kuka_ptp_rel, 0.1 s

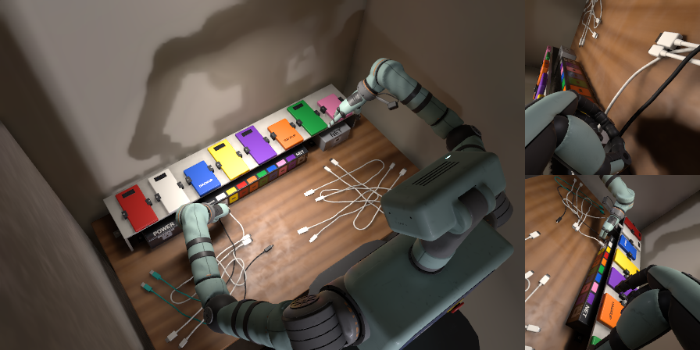R joints 41 54 -16 93 120 -102 -16, 495 -268 1047, 8 -2 -100, 25 97 0, 61, tips 13 -11 103, 13 89 104, 5 37 62. L joints 33 26 -20 70 90 -79 -64, 531 181 827, 31 0 -95, 0 100 0, 0, tips 16 -31 91, 16 -44 92, 6 -37 59. Torso joints 318. Base. Camera -61 446 2074, 44 -32 -84, -56 -83 2

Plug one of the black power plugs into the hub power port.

R: PTP_REL {A1 0.04, A2 -0.03, A3 -0.03, A4 -0.05, A5 -0.02, A6 -0.01, A7 0.00}
R: GRIP(60.5)
L: PTP_REL {A1 0.32, A2 -0.06, A3 0.09, A4 -0.64, A5 0.17, A6 -0.02, A7 -0.38}
L: SET_middle({middle_x 0.0, middle_y 0.0, middle_z -1.6})
